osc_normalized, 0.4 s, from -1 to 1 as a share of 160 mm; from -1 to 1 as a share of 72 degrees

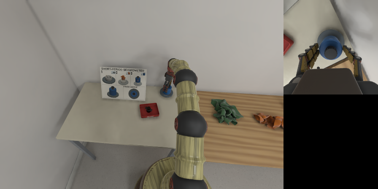R 776 -290 80, 0 0 -100, 65 -76 0, 91. Base. Camera 57 167 943, 62 -17 -76, -27 -96 0

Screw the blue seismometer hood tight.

[0.000, 0.003, 0.001, -0.001, -0.003, 0.346, -0.06, 0.000, 0.000, 0.000]
